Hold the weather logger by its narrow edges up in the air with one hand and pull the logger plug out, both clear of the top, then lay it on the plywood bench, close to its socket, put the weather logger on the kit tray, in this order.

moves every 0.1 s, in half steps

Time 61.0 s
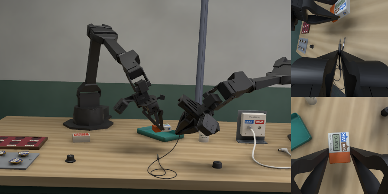C509 R515578557542591504525493404040 L526577530442574534580559510005

R522486596 L462514586486506486500
R523488600 L458510600483506486500
R519488596 L456508601482506484500
R516488580493500495500 L458510597480506485500
R512486562 L457514587481504487500
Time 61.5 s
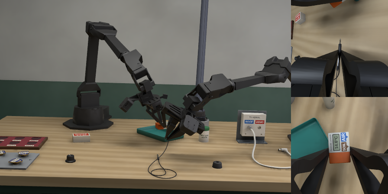C509 R519580577542591504526492404040 L519586549455584529588547503005

R509484539 L464524563485504491500
L471536540488502495500
L481532515
L487524497
L489516493
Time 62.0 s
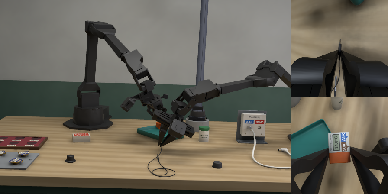C509 R519581582541591503527491404040 L515595559461589524591541498005

L492516494
L495510497
hold
hold
hold
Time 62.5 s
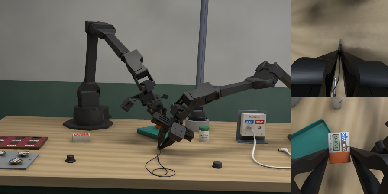C509 R519581582541591503527491404040 L515597558460588524591542498005

L496490498498500501516
L494482499
L497478500
R506478498496500495500 L502476499
R508478506496494495500 L505460493
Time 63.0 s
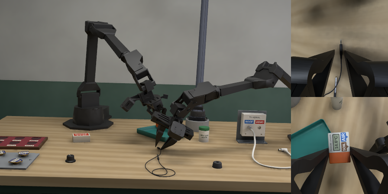C509 R519581582541591503527491404040 L515596558460589524591541498020

R508482516496488498500 L510440490500502503540
R510486534497476500500 L521414488500500503540
R508490548497468503500 L535388486498500504537
R506494560498460504500 L552368494
R503498567499458506500 L568366504
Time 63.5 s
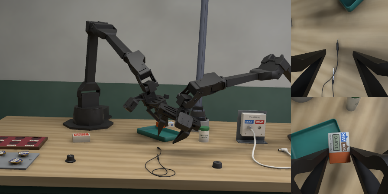C509 R520583590537592511544493411040 L522587558463590525592538498061

R505504569498456507500 L581378514
R505514566497458505500 L582392518
R505532550498468504500 L572406518
R501550533498480501500 L557420515
R500556516 L535436510
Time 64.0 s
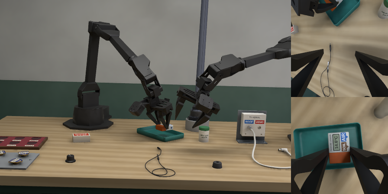C509 R520589600530594519565495424040 L537574561463589525592539498066

R501548507
R503538503
R503530503
R504520502
hold
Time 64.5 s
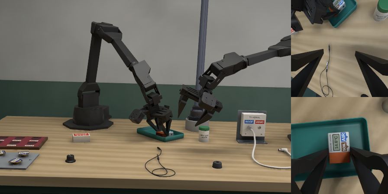C509 R521595601531593518564493423040 L539573562463590525592539498066

hold
hold
hold
hold
R496504501
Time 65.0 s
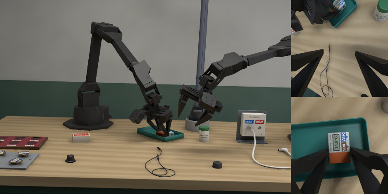C509 R521595601531593518564493423040 L539573562463590525592539498066

R494496499500496503510
R496494498
hold
hold
R505488493
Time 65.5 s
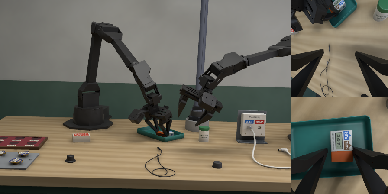C509 R520595601529594519565495424050 L539573562463590525592539498066

R504466492
R501438492499502498517
R494402489
R485374491
R470366501
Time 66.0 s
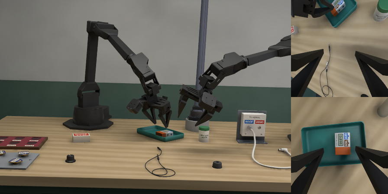C509 R517584602527594520565498424066 L539573562463590525592539498066

R458372512
R454388520
R457410520
R467440517
hold
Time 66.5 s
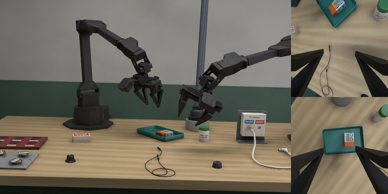C509 R509567605529594519565496424066 L539573562463590525592539498066

hold
hold
hold
hold
hold
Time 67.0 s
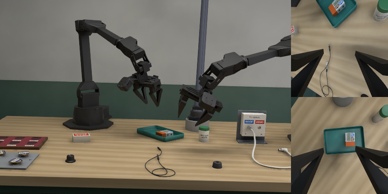C509 R509567606528594519565496424066 L539573562463590525592539498066

hold
hold
hold
hold
hold
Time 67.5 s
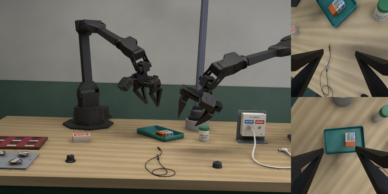C509 R509567606528594519565496424066 L539573562463590525592539498066

hold
hold
hold
hold
hold
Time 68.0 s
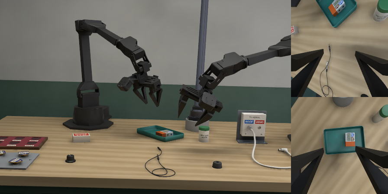C509 R509567606528594519565496424066 L539573562463590525592539498066

hold
hold
hold
hold
hold
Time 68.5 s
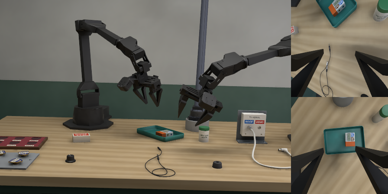C509 R509567606528594519565496424066 L539573562463590525592539498066

done
